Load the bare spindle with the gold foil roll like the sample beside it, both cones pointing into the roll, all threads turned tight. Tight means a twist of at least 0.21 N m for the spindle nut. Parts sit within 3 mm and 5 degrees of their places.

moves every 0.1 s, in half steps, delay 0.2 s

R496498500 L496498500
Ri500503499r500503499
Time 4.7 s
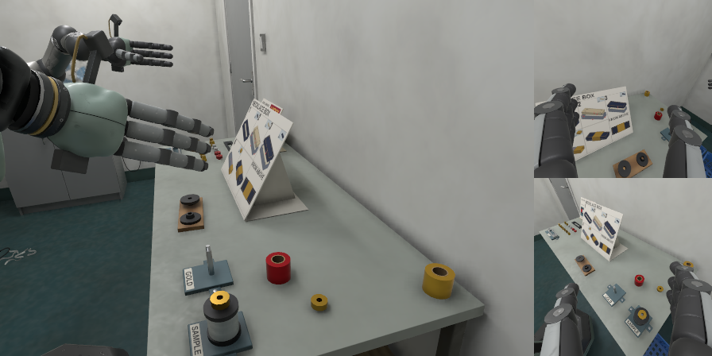C523 R463533364538550578590498457126t500425645i523574647m500574647r477574647e360519304 L425509498596515475475498403126t500576645i523426647m500426647r477426647e307521569

Ri500511495r500511495
Ri500517491r500517491
Ri500521487r500521487
Ri500517489r500517489
Ri500512492r500512492
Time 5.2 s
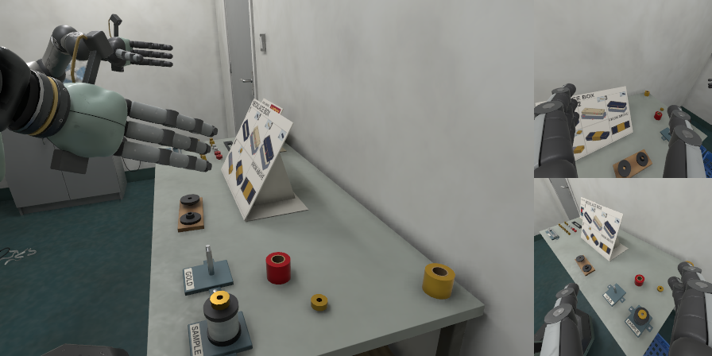C523 R463533364538550578590498457126t500425645i523589639m500574647r477589639e360519304 L425509498596515475475498403126t500576645i523426647m500426647r477426647e307521569

Ri500507494r500507494
Ri500504496r500504496
hold
R498496500t500504500m500496500
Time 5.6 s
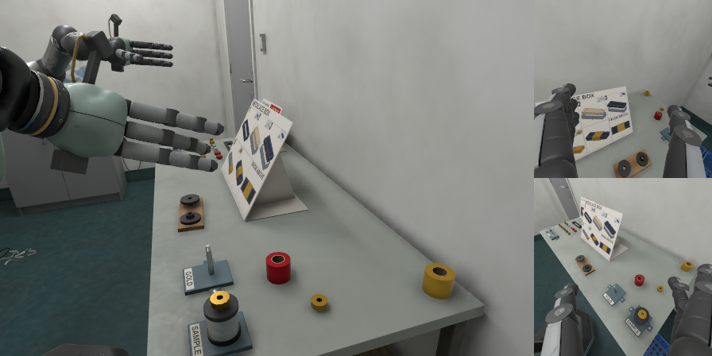C523 R463533364538550578590498457126t500424645i523601631m500574647r477601631e360519304 L425509498596515475475498403126t500576645i523426647m500426647r477426647e307521569

R498494500t500507500m500493500e510510502
Rt500510500m500490500
Rt500511500m500490500
Rt500509500m500490500
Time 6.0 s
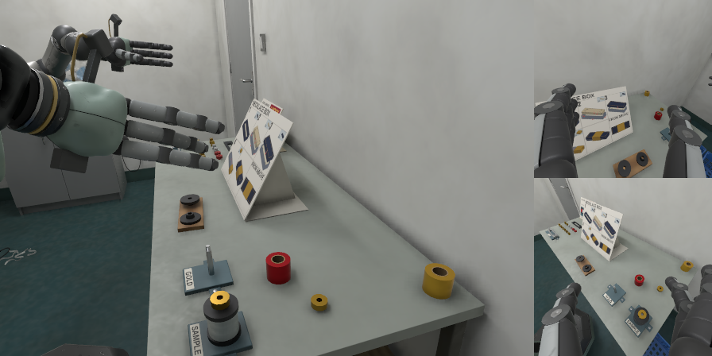C523 R463533364538550578590498457118t500431645i523602629m500566647r477602629e361520304 L425509498596515475475498403126t500576645i523426647m500426647r477426647e307521569

Rt500508500m500489500
Rt500506499m500489499
Rt500506499m500489499
Rt500506500m500490500
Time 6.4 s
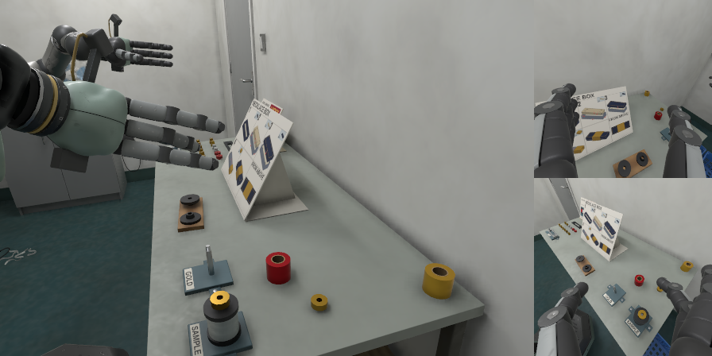C523 R463533364538550578590498457095t500441646i523602629m500554647r477602629e361520304 L425509498596515475475498403126t500576645i523426647m500426647r477426647e307521569

R494496502t500507500m500489500
Rt500508500m500489500
R494496500t500509500m500488500
Rt500509499m500488500
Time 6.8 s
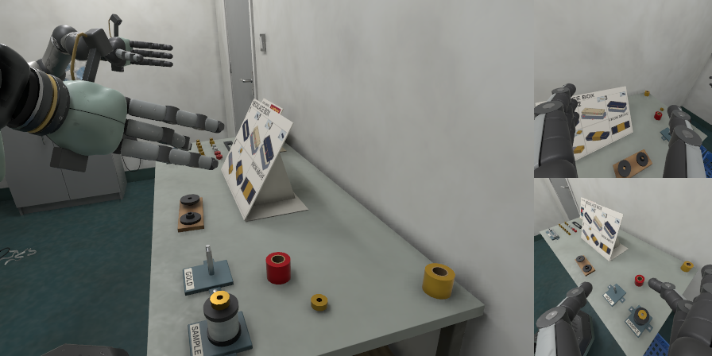C523 R463533364538550578590498457076t500447645i523602629m500541646r477602629e360520304 L425509498596515475475498403126t500576645i523426647m500426647r477426647e307521569

Rt500509500m500488500
Rt500509500m500490500
R498494500t500509500m500495500 L498494500
R498480500t500510500m500496500e502484500 L496480500e500484500
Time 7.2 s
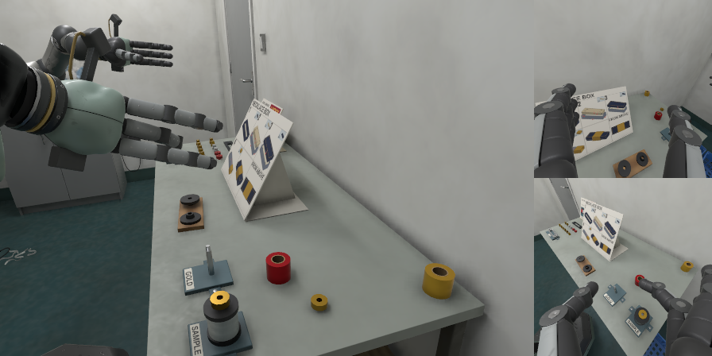C523 R463532364538550578590498457051t500458645i523602629m500527647r477602629e360520304 L425509498596515475475498403126t500576645i523426647m500426647r477426647e307521569

R496462500t500511500e502468500 L496464500e500468500
R496452500t500512500e502458500 L496452500e500456500
R496452500t500503499i500500501m500494499r500500501e502456500 L496452500e502456500
R496458500t500511497i500498502m500482494r500498502e500458500 L496458502e500460500
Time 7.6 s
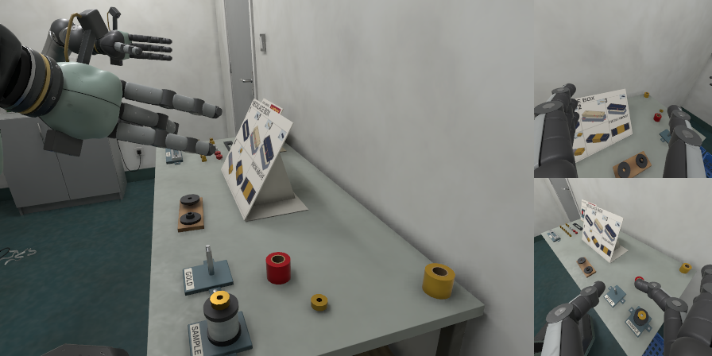C523 R463525364538550578590498457039t500468645i523602629m500524646r477602629e361514304 L425502498596515475475498403126t500576645i523426647m500426647r477426647e307514569

R498468502t500502500i500500501m500501500r500500501e498462500 L498470502e496468502
Rt500502500m500501500 L496486500
Rt500501501m500510503 L496496500
hold
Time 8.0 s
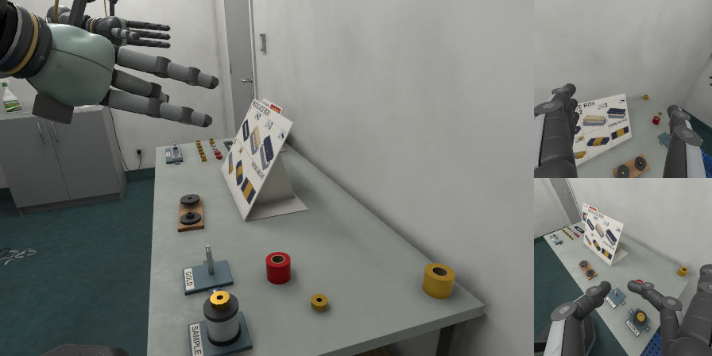C523 R463519364538550578590498457028t500473644i523602629m500519645r477602629e360507304 L425496498596515475475498403126t500576645i523426647m500426647r477426647e307507569

hold
R496496500
B500499500
B496494503
B489483507
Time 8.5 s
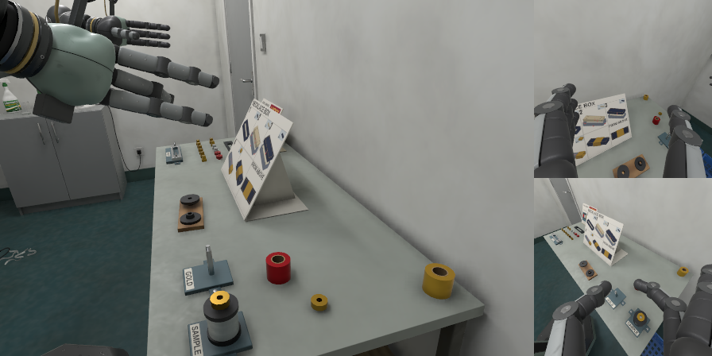C523 R463519364538550578590498457031t500474645i523603629m500524646r477603629e360507304 L425496499596515475475498403126t500576645i523426647m500426647r477426647e307508569

B482471512
B476460517
B472454520
B469449521
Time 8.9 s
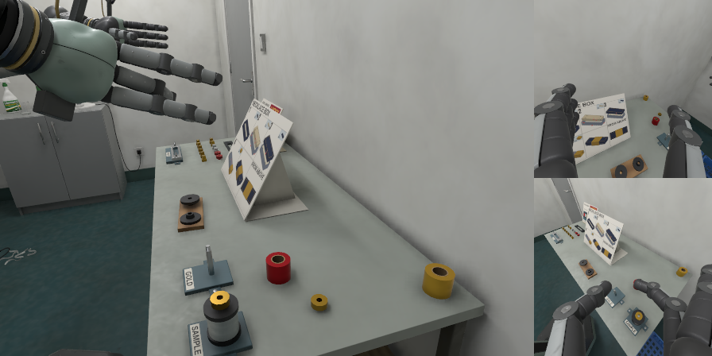C523 R465519359536550578591497459031t500474645i523603629m500524647r477603629e366507293 L424496493596515478478498402126t500576645i523426647m500426647r477426647e304507556

B469449521
B472453520
B476460517
B480467514
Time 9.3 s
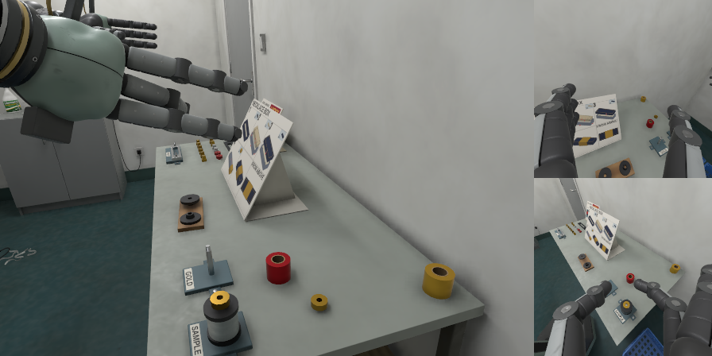C523 R474519340531550581594498465031t500474645i523603629m500524647r477603629e378507270 L424496471598515484484499401126t500576645i523426647m500426647r477426647e299508529

B487478510
B494490505
hold
hold
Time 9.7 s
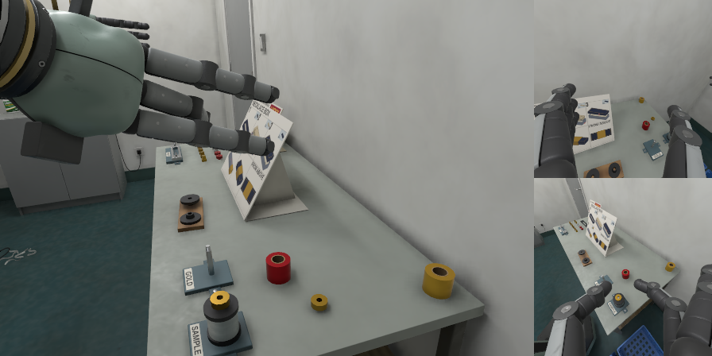C523 R479519332528550582595498469031t500474645i523603629m500524647r477603629e385507260 L424496461598515488488499401126t500576645i523426647m500426647r477426647e296508516

hold
hold
hold
hold
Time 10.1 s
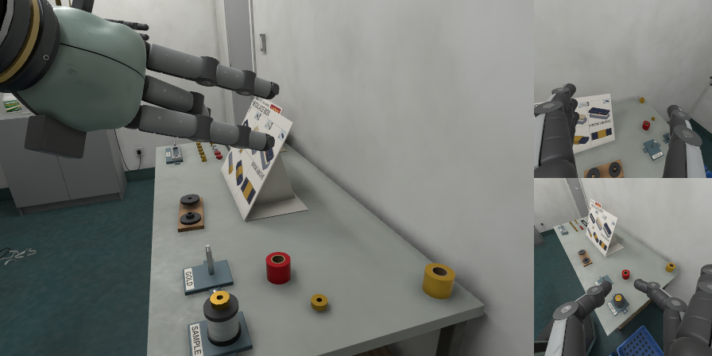C523 R478519334528550582595498469031t500474645i523603629m500524647r477603629e385507261 L423496463598515488488498401126t500576645i523426647m500426647r477426647e297508517

hold
hold
hold
R498498500
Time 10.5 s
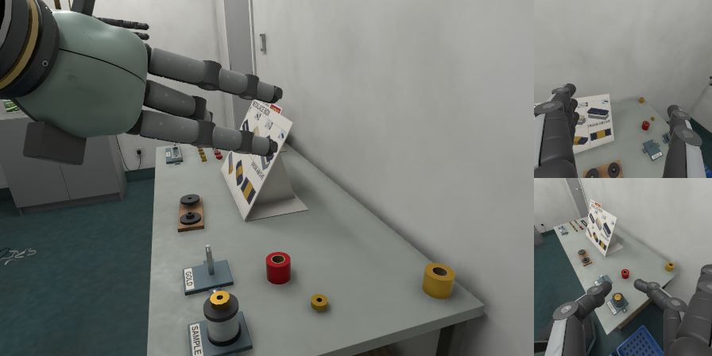C523 R479519333528550582595498469031t500474645i523603629m500524647r477603629e385507261 L424496461598515488488498401126t500576645i523426647m500426647r477426647e297508517

R500502502498498498500
R503506508496494496500
R506510517495492491500e520504500
R508514523493488487500e526508501
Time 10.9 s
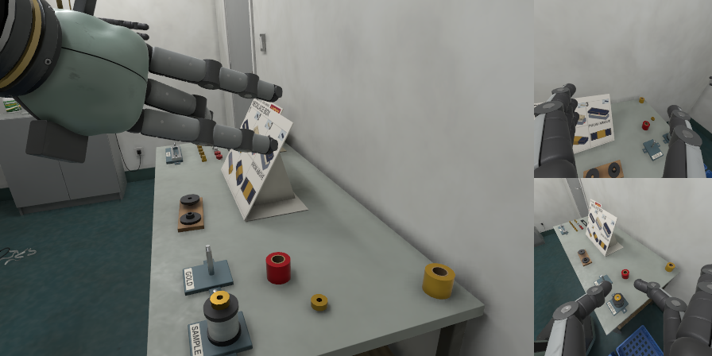C523 R479520333527550582595497470031t500474645i523603629m500524647r477603629e386506261 L424496462598515488488498401126t500576645i523426647m500426647r477426647e297508517

R509518529490484485500e534504502
R514524536488482483500e540498504
R516528542486480480500e546500507
R515532548484476476500e551504510
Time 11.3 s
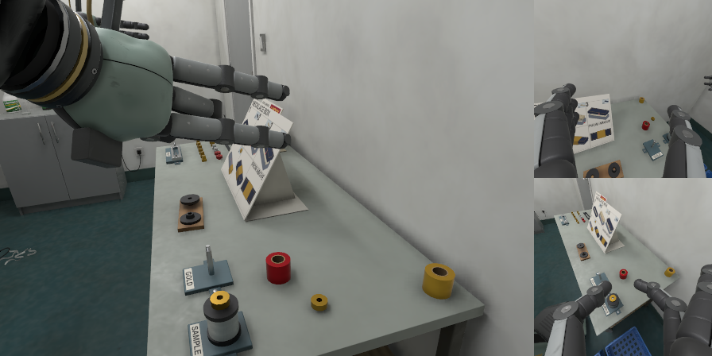C523 R482525340523554581597484483031t500475645i523603629m500524647r477603629e393507261 L424496462598515488488498401126t500576645i523426647m500426647r477426647e297508517

R514536554483472474500e557502510
R514538560483468470500e561504515
R511542566481462468500e569502518 L496498500
R508544571480460466500e572504526
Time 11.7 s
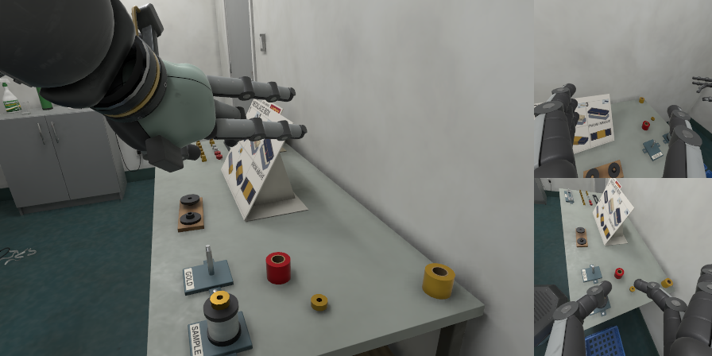C523 R486532350518559579594467503031t500475645i523603629m500524647r477603629e405508264 L424496462598515488488498401126t500576645i523426647m500426647r477426647e297508517

R506550577478456461500e575504528
R503550579478452459500e577502535
R497554582476448457500e580502541
R493554584477444455500e579498547
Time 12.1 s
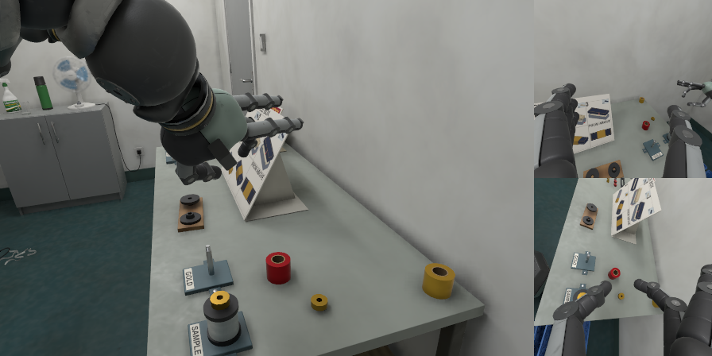C523 R488543366510566574575446538031t500475645i523603629m500524647r477603629e421508270 L424496462598515488488498401126t500576645i523426647m500426647r477426647e297508517

R488554587477438453500e583498555
R485556585477436453500e580498561 L496500500
R479554584477432451500e575496569
R473556584475428451500
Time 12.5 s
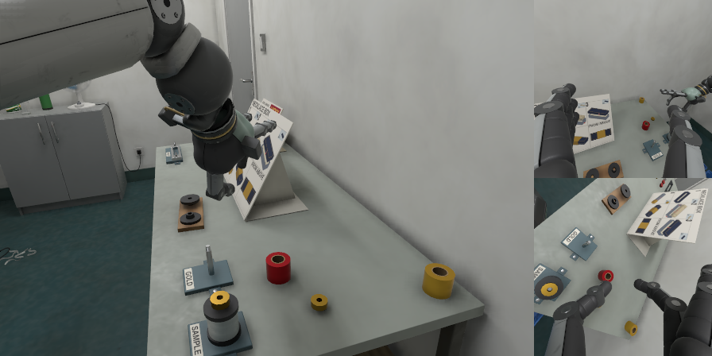C523 R486556385503576564529438572031t500475645i523603629m500524647r477603629e439508282 L424496462598515488488498401126t500576645i523426647m500426647r477426647e297508517

R469556581475424449500
R465554579477420449500
R462550574477416449500e557494589
R460546570477416449500e552490592
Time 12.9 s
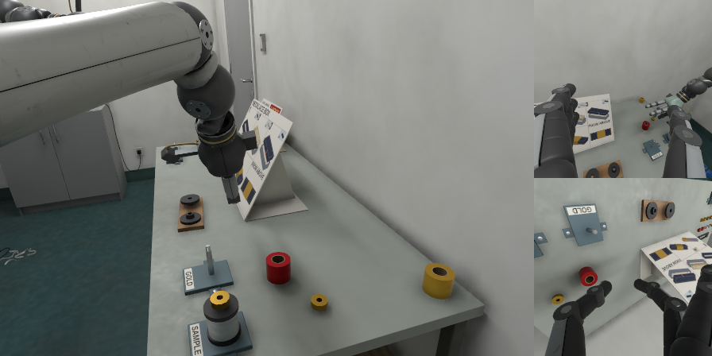C523 R481569402501586551462454580031t500475645i523603629m500524647r477603629e454508300 L424496462598515488488498401126t500576645i523426647m500426647r477426647e297507517

R460544568477416451500e548492598
R457544566477412451500e539490603
R457540562477410451500
R458534556477410453500
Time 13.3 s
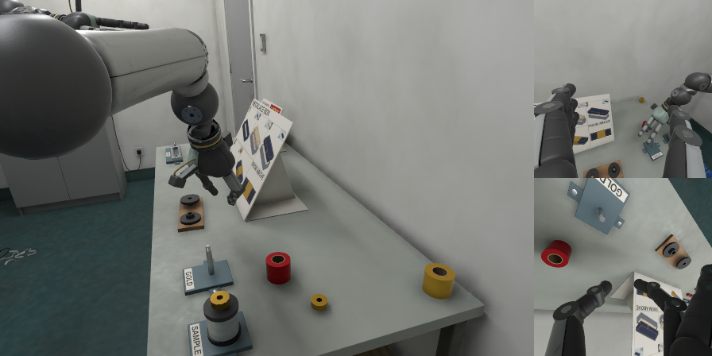C523 R473580418506593537409489541031t500475645i523603629m500524647r477603629e464506321 L424496461598515488488498401126t500576645i523426647m500426647r477426647e297508517

R456532554475412455500
R458530550477414455500e511486604
R459526546476414457500
R461520542476418459500
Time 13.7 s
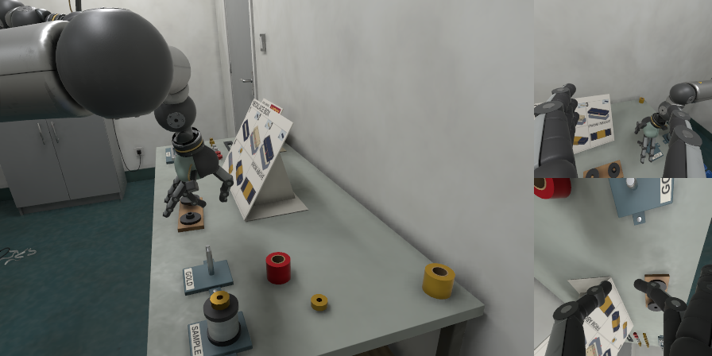C523 R465588430517595528407525473031t500475645i523603629m500524647r477603629e468504343 L424496462598515488488498401126t500576645i523426647m500426647r477426647e298508517

R461518542476420459500
R464516538478424459500
R464512536478426461500e485488585
R466510533478432463500e481486580
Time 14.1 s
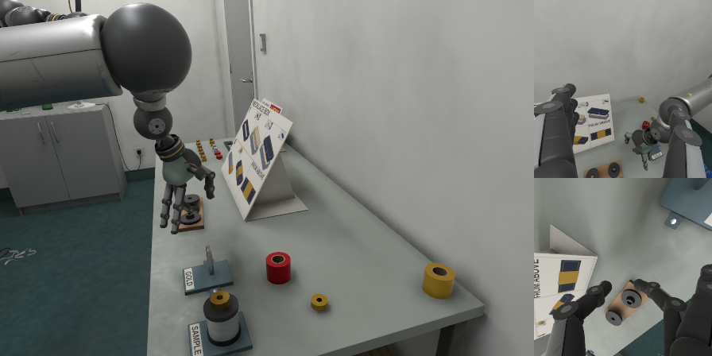C523 R457593439530592526452538421031t500475645i523603629m500524647r477603629e467502362 L424496462598515488488498401126t500576645i523426647m500426647r477426647e298508517

R466506533480436466500e480494572
R467506527479442468500
R471504525483448470500
R476502521485454472500
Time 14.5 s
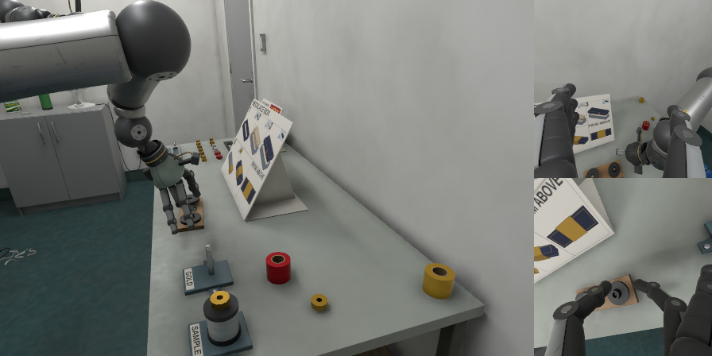C523 R450595447540587529508528404031t500475645i523603629m500524647r477603629e463500378 L424496462598515488488498401126t500576645i523426647m500426647r477426647e297507517

R476502519486458476500
R478500516488464479500
R480500514490470481500
R485500510492476485500
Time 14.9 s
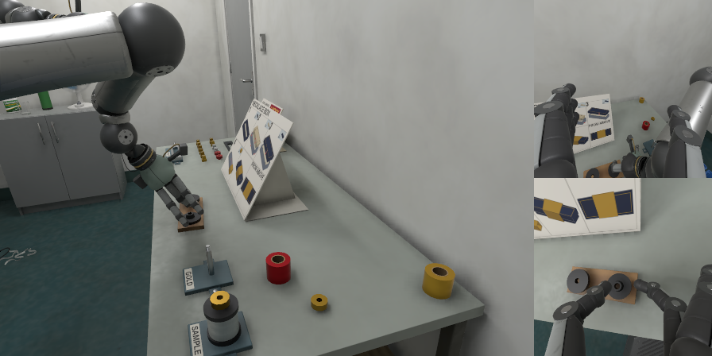C523 R445596452546582535545512411031t500475645i523603629m500524647r477603629e458500387 L424496462598515488488498401126t500576645i523426647m500426647r477426647e297507517

R487500507493482489500
R491498505495488491500
R496498502498494496500
hold
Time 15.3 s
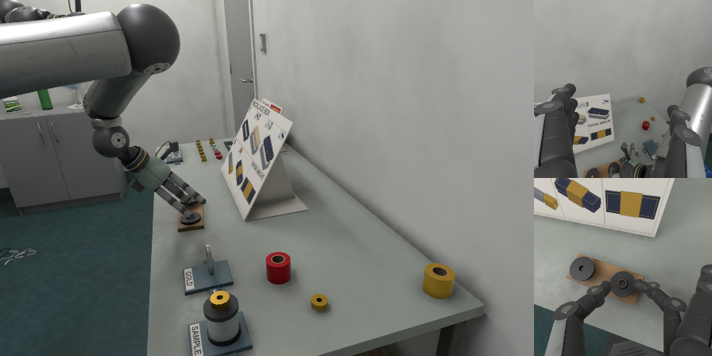C523 R442596455549579538560501420031t500475645i523603629m500524647r477603629e456499392 L424496462598515488488498401126t500576645i523426647m500426647r477426647e297507517

hold
hold
hold
R498498496
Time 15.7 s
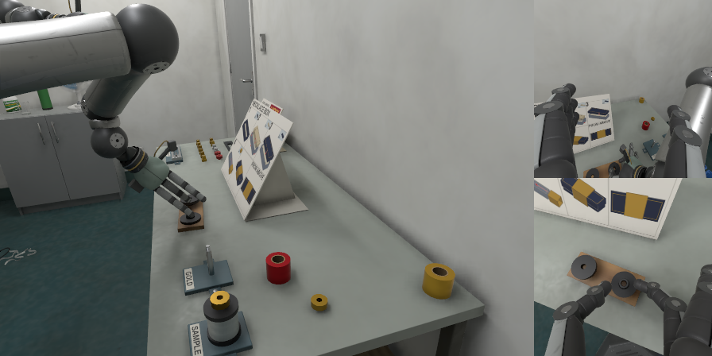C523 R442596455549578538561500421031t500475645i523603629m500524647r477603629e456499392 L424496462598515488488498401126t500576645i523426647m500426647r477426647e297507517

R500498496
hold
hold
hold
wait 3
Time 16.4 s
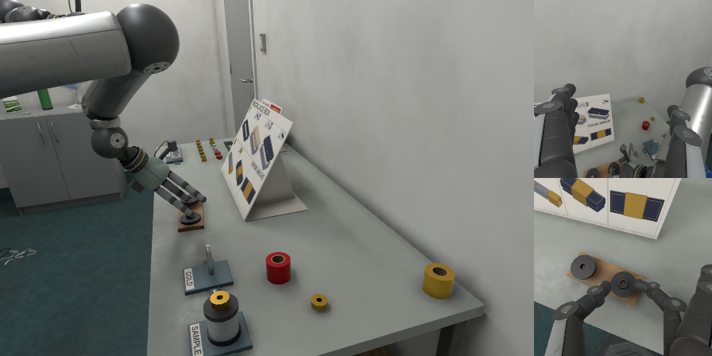C523 R442596455549578538561500421031t500475645i523603629m500524647r477603629e456499391 L424496462598515488488498401126t500576645i523426647m500426647r477426647e297507517

R502524500
R506548503t500501500m500498500
R506556503t500504500m500495500
R506546503
R504534502t500504500m500495500
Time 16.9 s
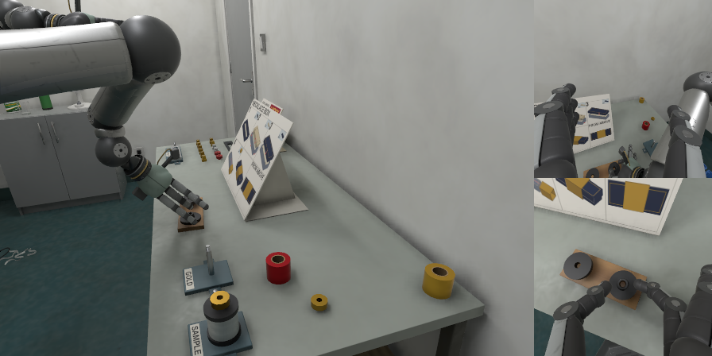C523 R443606456549579538561500421027t500476645i523603629m500521647r477603629e456505392 L424496462598515488488498401126t500576645i523426647m500426647r477426647e297507517

R502524500t500504500m500495500
R500512498t500504500m500495500
Rt500504500m500495500
R500500498t500504500m500499500
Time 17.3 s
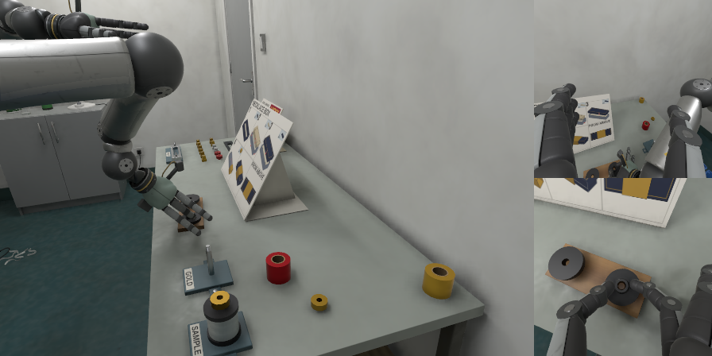C523 R444610456549578538561500421019t500480645i523603629m500517647r477603629e456509392 L423496462598515488488498401126t500576645i523426647m500426647r477426647e297507517

Rt500502499m500495498
Rt500507498i500496503m500487495r500496503
Rt500511495i500494505m500480491r500494505
R498498498i500494505r500494505
R498484498t500512495i500494505m500481492r500494505
R498466498t500510497i500494505m500484494r500494505
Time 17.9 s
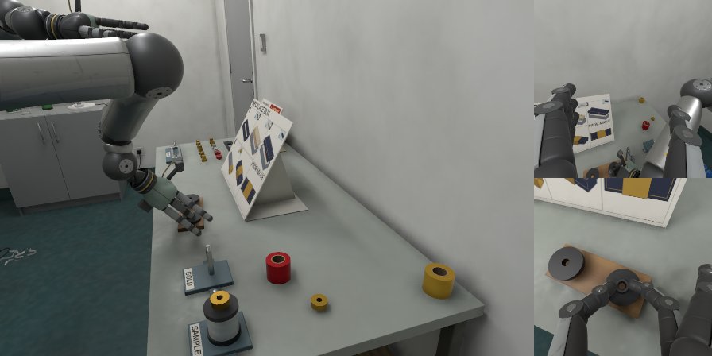C523 R444610456549578538561500421015t500482644i523598633m500514646r477598633e456509392 L424496462598515488488498401126t500576645i523426647m500426647r477426647e297507517

R503446492t500506499i500493505m500490497r500493505e505462492
R508432479t500504499i500493504m500492497r500493504e508448483
R519436454500502500500i500496503r500496503e519452456
R532448429t500505498i500495503r500495503e530464429
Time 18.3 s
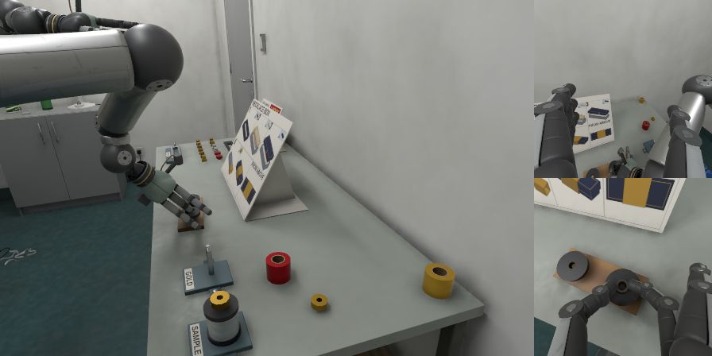C523 R444602455549578538561500421015t500481645i523591638m500515647r477591638e457501390 L424496462598515488488498401126t500576645i523426647m500426647r477426647e297507517

R540466414500504500500t500506498i500495503m500491496r500495503
R542478408i500498501m500492497r500498501
R544486408500504500500i500499500r500499500
R546486410i500499500r500499500
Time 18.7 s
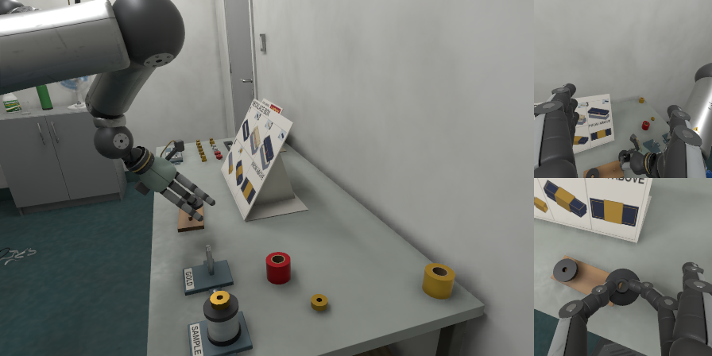C523 R452592440550578537560500420016t500481645i523585642m500514646r477585642e464495370 L424496462598515488488498401126t500576645i523426647m500426647r477426647e297507517

R552482413500504498500
R557482420i500497502r500496502
R562486428498502500500i500496502e488532350
R561494434498504500500
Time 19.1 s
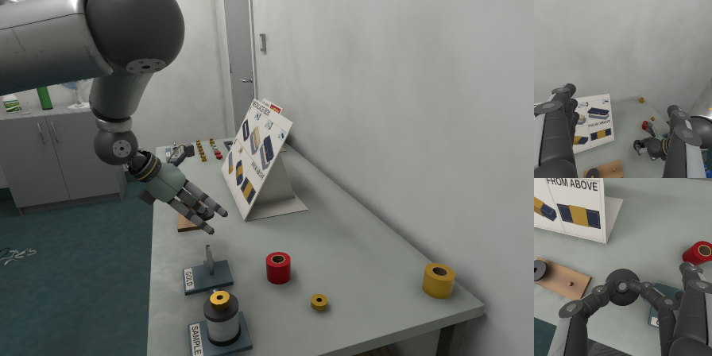C523 R463589421551578536558500418016t500481645i523584642m500515646r477584642e467497340 L424496462598515488488498401126t500576645i523426647m500426647r477426647e297507517

R548502447i500499500
R528506461i500499500
R512504479
hold
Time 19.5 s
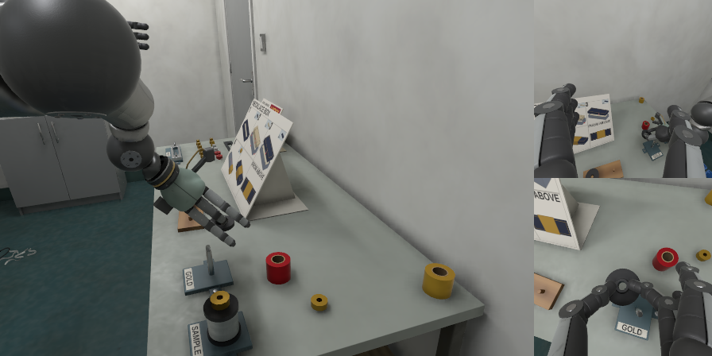C523 R475589407551579535556500417016t500481645i523581644m500515646r477581644e462504316 L424496461598515488488498401126t500576645i523426647m500426647r477426647e297507517

hold
hold
hold
hold
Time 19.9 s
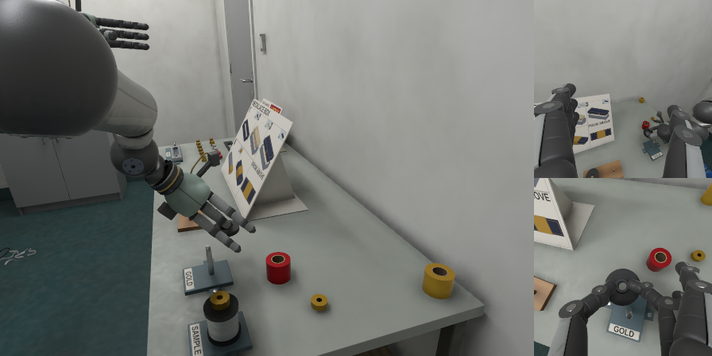C523 R475589406551579535556500417016t500481645i523580644m500515646r477581644e462504315 L424496462598515488488498401126t500576645i523426647m500426647r477426647e297507517

hold
R496498502
hold
hold
hold
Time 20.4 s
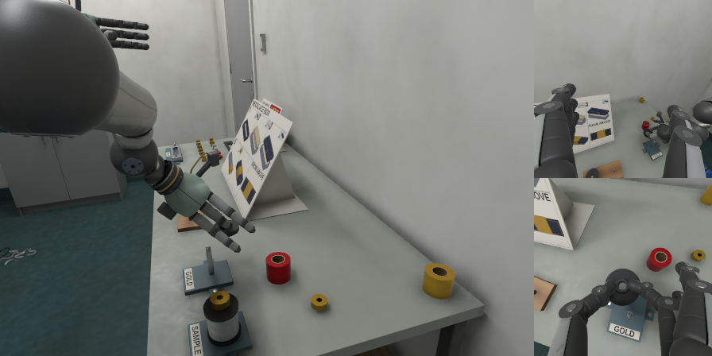C523 R475589406551579535556500417016t500481645i523580644m500515646r477581644e462504315 L424496462598515488488498401126t500576645i523426647m500426647r477426647e297507517

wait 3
R484502484
R469506470
R462510464
R463512466
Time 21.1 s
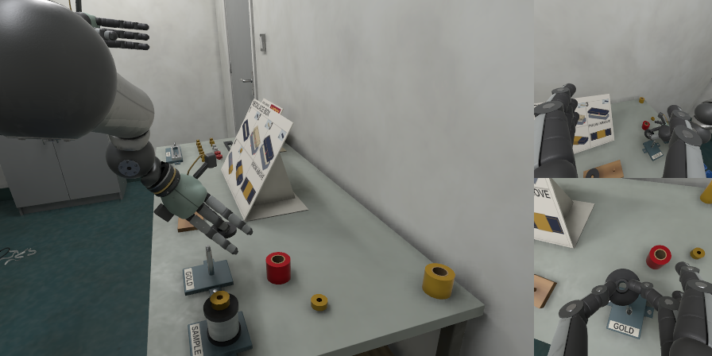C523 R472590403551579535556500417016t500481645i523580644m500515646r477581644e461505312 L424496462598515488488498401126t500576645i523426647m500426647r477426647e297507517

R475510475
R486508484
R493512493
R496520498
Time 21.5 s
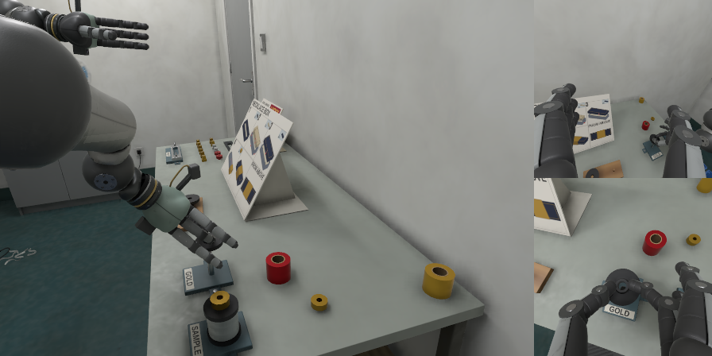C523 R467593398551579535556500417016t500481645i523580644m500515646r477581644e459508308 L424496462598515488488498401126t500576645i523426647m500426647r477426647e297507517

R498532500
R498546500
R498552500m500491497r500499500e496530496
R498550500t500505498m500493497
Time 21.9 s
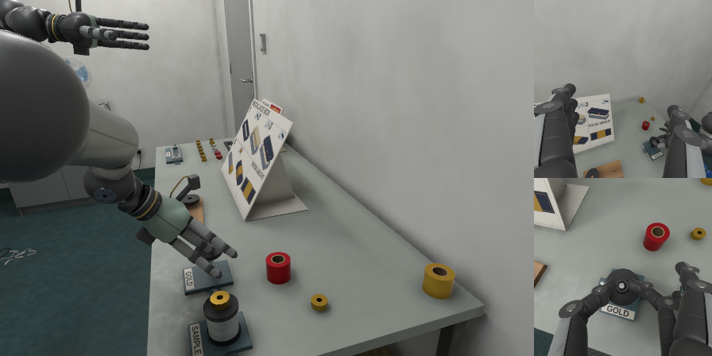C523 R466600398551579535556500417016t500481645i523580644m500515646r477581644e459510308 L424496462598515488488498401126t500576645i523426647m500426647r477426647e297507517

R498538498t500502499m500497499
R498522498t500499500m500501500r500501500
R498516498
R498512500t500499500m500501500
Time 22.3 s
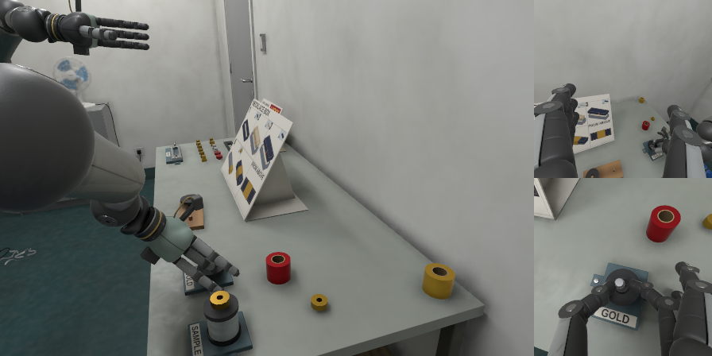C523 R466609398551579535556500417017t500480645i523580644m500515647r477580644e458515307 L424496462598515488488498401126t500576645i523426647m500426647r477426647e297507517

R498508500t500499500m500501500
Rt500497500m500503500
Rt500492500i500508496m500509500r500507496
Rt500488500i500513493m500510500r500513492
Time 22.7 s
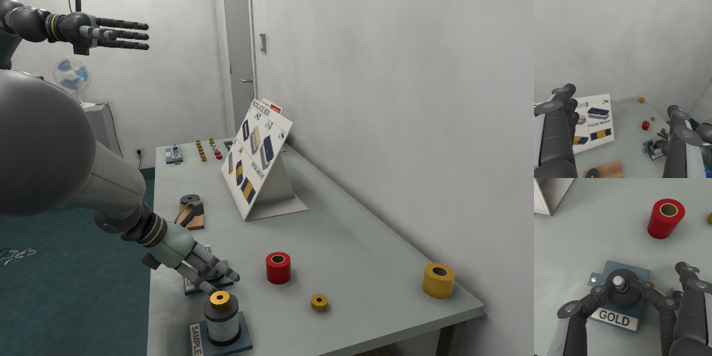C523 R466611398551579535556500417020t500479645i523580644m500517647r477581644e458515307 L424496462598515488488498401126t500576645i523426647m500426647r477426647e297507517

Rt500488500i500514492r500514492
Rt500490500i500513491r500513491
Rt500495500i500511492r500510492
R498492500i500508493m500505500r500507494
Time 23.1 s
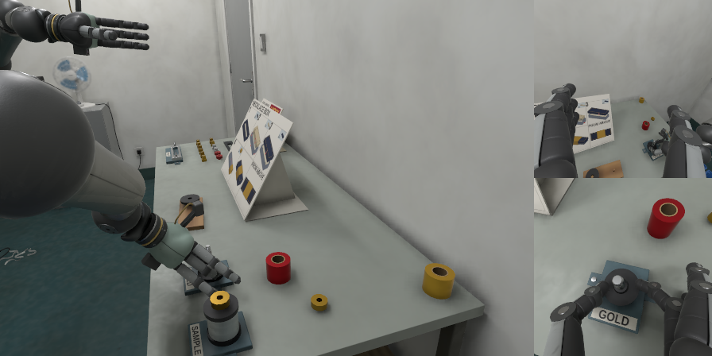C523 R466611398551579535556500417040t500468645i523594636m500526646r477595636e458515307 L424496462598515488488498401126t500576645i523426647m500426647r477426647e297507517

R496468498t500497500i500505496m500509500
R494442497t500494500m500511500
R496418496t500491500m500511500
R509408493500502500500t500491500m500509500r500501499
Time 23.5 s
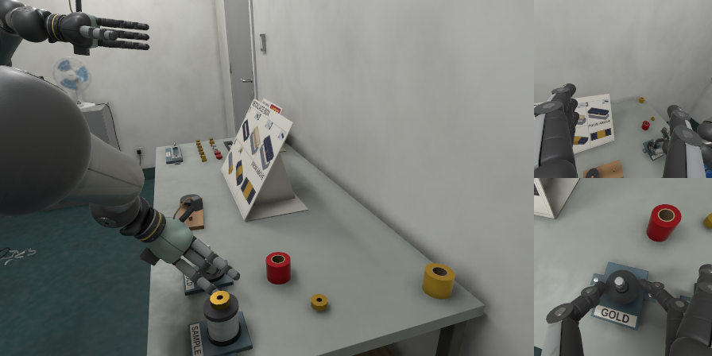C523 R466605398551578535556500417050t500465645i523602629m500533647r477601630e457514306 L424496462598515488488498401126t500576645i523426647m500426647r477426647e297507517

R550430485500506498500t500494500
R585464481498510498500
R603482479498510498500
R603492481500510498500
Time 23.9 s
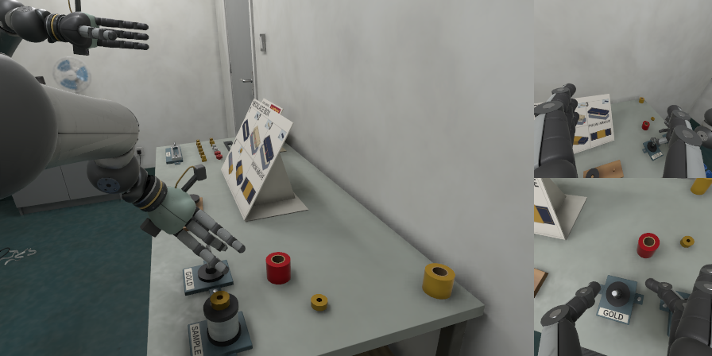C523 R476590395553578533553500415066t500457645i523602629m500541647r477602629e454510300 L424496462598515488488498401126t500576645i523426647m500426647r477426647e297507517

R600498483502512498500
R600496483500512498500
R602496483500512498500
R602496483500512496500
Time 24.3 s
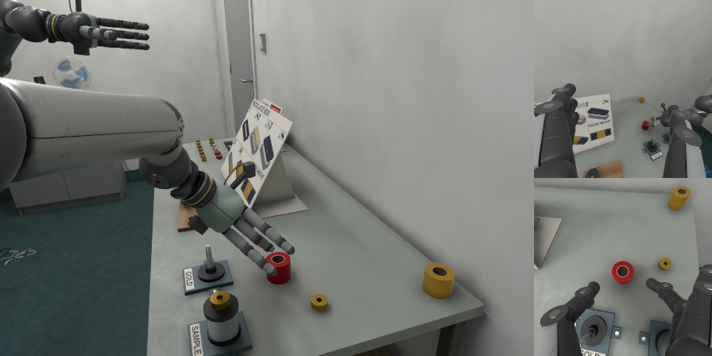C523 R499590391556578529546499411067t500457645i523602629m500541647r477602629e453510298 L424496461598515488488498401126t500576645i523426647m500426647r477426647e297507517

R600498483500512496500
R598498483502514496500e519492528
R598496483502514496500
R600494483500512496500
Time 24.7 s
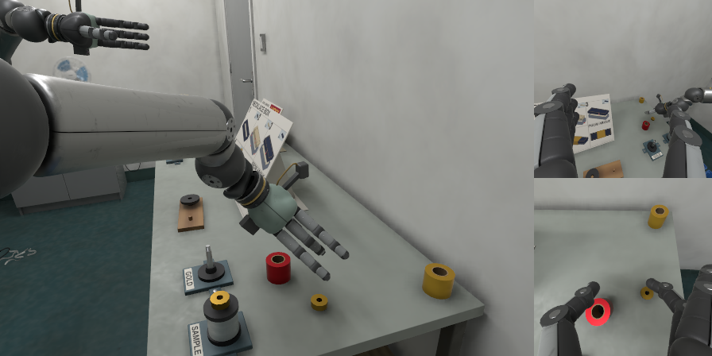C523 R523590387560577523537499407067t500457645i523602629m500541647r477602629e456509302 L424496461598515488488498401126t500576645i523426647m500426647r477426647e297507517

R598500483500512496500
R600500483502512496500
R598502483502512496500
R596504484500510496500
